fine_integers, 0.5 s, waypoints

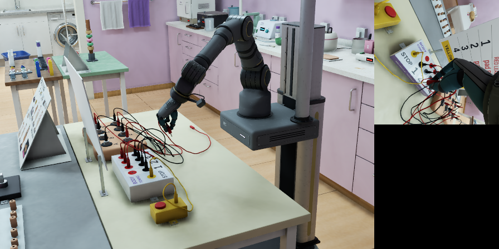R 502 198 959, -17 -36 -92, 99 -4 -16, 0, tips 10 30 105, 13 49 107, 5 37 53. Base. Camera 915 1486 1456, -33 -88 -34, -93 36 -4
50194,19824,95935,20878,20730,-5731,4,1043,3035,10535,1311,4859,10668,524,3741,5316,0,0,0

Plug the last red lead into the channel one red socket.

63269,19098,93567,19164,19279,-5217,0,1242,4735,9935,1611,3159,9968,519,3738,5387,4,-2,0
